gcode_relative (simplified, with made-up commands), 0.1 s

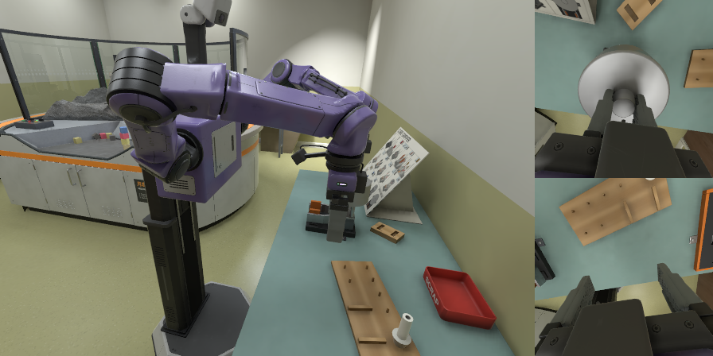R 498 -299 212, 0 0 -100, 0 -100 0, 94. L 545 21 198, 0 0 -100, 0 -100 0, 31. Base. Camera 466 -782 507, -22 89 -40, 97 24 2

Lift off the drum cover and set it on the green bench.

T2 G91 G1 X0.2 Y0.4 Z4.6 A0.0 B0.0 C0.0 S0.3
